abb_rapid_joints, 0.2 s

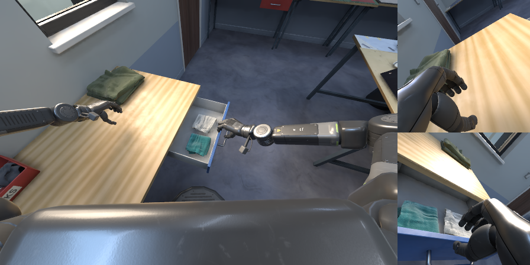R joints 72 54 -118 107 -32 -15 106, 424 -139 820, 23 25 -94, 65 68 34, 28, tips 15 25 125, 21 69 126, 4 69 125, -13 69 122, -27 71 109. L joints 108 69 -147 92 125 -3 -20, 495 407 888, 14 -16 -98, -96 20 -17, 52, tips 15 -13 124, 21 -80 125, 4 -80 125, -13 -80 121, -27 -83 109. Torso joints 348. Base. Head -1 58. Camera 65 -1 1425, 52 -1 -85, -3 -100 0
T_ROB_R: MoveAbsJ [71.8,54.3,-117.8,107.2,-32.4,-15.3,105.5], vmax, fine, tool0;
T_ROB_R: g_MoveTo 28.5;
T_ROB_R: Set_thumb [14.8,25.4,124.7];
T_ROB_R: Set_index [21.0,68.8,125.6];
T_ROB_R: Set_middle [4.0,68.9,125.4];
T_ROB_R: Set_ring [-12.7,68.6,121.6];
T_ROB_R: Set_little [-27.4,71.2,109.4];
T_ROB_L: MoveAbsJ [108.2,68.6,-146.6,92.0,124.8,-2.9,-19.8], vmax, fine, tool0;
T_ROB_L: g_MoveTo 52.0;
T_ROB_L: Set_thumb [15.5,-12.9,124.0];
T_ROB_L: Set_index [21.1,-79.6,125.0];
T_ROB_L: Set_middle [4.1,-80.0,125.1];
T_ROB_L: Set_ring [-12.6,-80.5,121.2];
T_ROB_L: Set_little [-27.4,-82.6,109.3];
Set_torso [348.1];
Set_base [0.0,0.0,0.0];
Set_head [-1.5,58.1];

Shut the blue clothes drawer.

T_ROB_R: MoveAbsJ [57.8,57.2,-99.6,100.0,-44.3,1.2,106.9], vmax, fine, tool0;
T_ROB_R: g_MoveTo 28.3;
T_ROB_R: Set_thumb [14.5,24.6,124.7];
T_ROB_R: Set_index [21.0,68.7,125.6];
T_ROB_R: Set_middle [4.0,68.9,125.5];
T_ROB_R: Set_little [-27.4,71.0,109.4];
T_ROB_L: MoveAbsJ [108.3,68.6,-146.6,92.0,124.8,-2.8,-19.8], vmax, fine, tool0;
T_ROB_L: g_MoveTo 52.3;
T_ROB_L: Set_thumb [15.2,-12.7,124.0];
T_ROB_L: Set_index [21.0,-79.8,125.0];
T_ROB_L: Set_middle [4.2,-80.0,125.1];
T_ROB_L: Set_ring [-12.6,-80.7,121.2];
T_ROB_L: Set_little [-27.4,-82.8,109.3];
Set_base [0.1,0.0,0.0];
